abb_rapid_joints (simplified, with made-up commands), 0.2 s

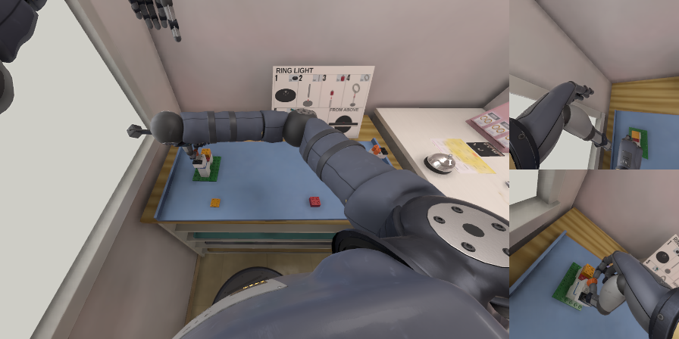R joints 75 12 -79 93 38 -104 96, 569 -6 987, 0 0 -100, 91 -42 0, 4, tips 18 33 106, 18 59 108, 7 45 63, -10 43 56, -22 42 51. L joints 115 -7 -76 41 67 -96 54, 649 -45 1311, 0 0 -100, -98 -18 0, 96, tips 15 12 123, 21 -106 124, 4 -106 125, -13 -107 122, -28 -104 102. Torso joints 726. Head -24 53. Camera 118 -30 1428, 55 -24 -80, -40 -92 0
T_ROB_R: MoveAbsJ [75.0,11.8,-79.5,92.7,38.1,-104.4,96.0], v10, fine, tool0;
T_ROB_R: g_MoveTo 3.9;
T_ROB_R: Set_thumb [17.7,33.1,106.3];
T_ROB_R: Set_index [18.2,58.6,108.4];
T_ROB_R: Set_middle [6.6,45.3,62.6];
T_ROB_R: Set_ring [-9.8,42.9,55.6];
T_ROB_R: Set_little [-21.9,42.0,50.8];
T_ROB_L: MoveAbsJ [115.4,-7.5,-76.1,40.6,66.9,-95.7,54.4], v10, fine, tool0;
T_ROB_L: g_MoveTo 96.0;
T_ROB_L: Set_thumb [15.0,12.0,123.1];
T_ROB_L: Set_index [21.1,-105.7,124.2];
T_ROB_L: Set_middle [4.0,-106.2,125.3];
T_ROB_L: Set_ring [-12.6,-106.9,121.5];
T_ROB_L: Set_little [-28.2,-104.4,102.2];
Set_torso [725.6];
Set_head [-23.6,53.2];

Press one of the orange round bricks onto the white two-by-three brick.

T_ROB_R: MoveAbsJ [74.6,11.8,-79.7,92.6,37.7,-104.1,96.1], v30, fine, tool0;
T_ROB_R: g_MoveTo 0.0;
T_ROB_R: Set_thumb [17.9,40.2,103.1];
T_ROB_R: Set_index [20.1,48.2,102.6];
T_ROB_R: Set_middle [6.7,44.6,63.2];
T_ROB_R: Set_ring [-10.1,42.3,56.2];
T_ROB_R: Set_little [-21.5,42.0,50.8];
